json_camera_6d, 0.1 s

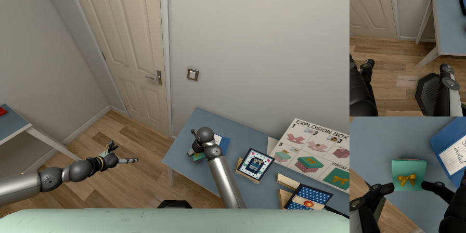R 137 211 740, 0 55 84, 89 -39 25, 48, tips 0 -34 129, 23 102 130, 0 32 131, -23 102 129. L -275 204 678, 35 0 94, 87 38 -32, 126, tips 0 76 145, 23 -103 129, 0 -74 147, -23 -102 130. Base. Head 0 50. Camera 797, 0 -64 -77
{"right": {"position": [0.137, 0.211, 0.740], "rotation": [-0.462, -0.740, 0.488, 0.887, -0.388, 0.251], "gripper": 0.048, "thumb": [0.000, -0.034, 0.129], "index": [0.023, 0.102, 0.130], "middle": [0.000, 0.032, 0.131], "ring": [-0.023, 0.102, 0.129]}, "left": {"position": [-0.275, 0.204, 0.678], "rotation": [0.360, -0.924, -0.130, 0.865, 0.382, -0.325], "gripper": 0.126, "thumb": [0.000, 0.076, 0.145], "index": [0.023, -0.103, 0.129], "middle": [0.000, -0.074, 0.147], "ring": [-0.023, -0.102, 0.130]}, "base": [0.000, 0.000, 0.000], "head": [0.002, 0.874]}

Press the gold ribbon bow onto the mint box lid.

{"right": {"position": [0.141, 0.197, 0.709], "rotation": [-0.467, -0.785, 0.407, 0.884, -0.421, 0.202], "gripper": 0.047, "thumb": [0.000, -0.034, 0.128], "index": [0.023, 0.103, 0.129], "middle": [0.000, 0.032, 0.131], "ring": [-0.023, 0.102, 0.130]}, "left": {"position": [-0.275, 0.204, 0.678], "rotation": [0.360, -0.924, -0.130, 0.865, 0.383, -0.324], "gripper": 0.126, "thumb": [0.000, 0.076, 0.145], "index": [0.023, -0.102, 0.129], "middle": [0.000, -0.074, 0.147], "ring": [-0.023, -0.103, 0.128]}, "base": [0.000, 0.000, 0.000], "head": [0.003, 0.874]}
